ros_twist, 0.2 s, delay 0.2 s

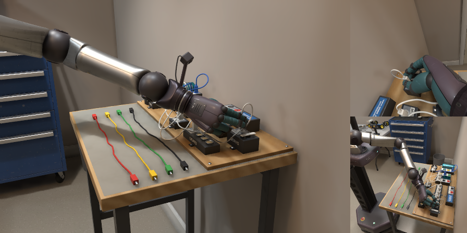R 713 -192 892, 87 -6 -49, -4 -100 5, 4, tips 16 37 124, 23 56 126, 9 56 125, -10 43 56, -22 42 51. Base. Camera 265 -842 1190, 36 87 -34, 92 -39 -2

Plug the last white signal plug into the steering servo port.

twist: {linear: {x: 0.000, y: -0.003, z: -0.003}, angular: {x: 0.00, y: 0.00, z: 0.18}}
gripper: {position: 0.000}
thumb: {thumb_x: 0.000, thumb_y: 0.000, thumb_z: 0.000}
index: {index_x: 0.000, index_y: 0.000, index_z: 0.000}
middle: {middle_x: 0.000, middle_y: 0.000, middle_z: 0.000}
ring: {ring_x: 0.000, ring_y: 0.000, ring_z: 0.000}
little: {little_x: 0.000, little_y: 0.000, little_z: 0.000}
cmd_vel: {linear: {x: 0.000, y: 0.000}, angular: {z: 0.00}}
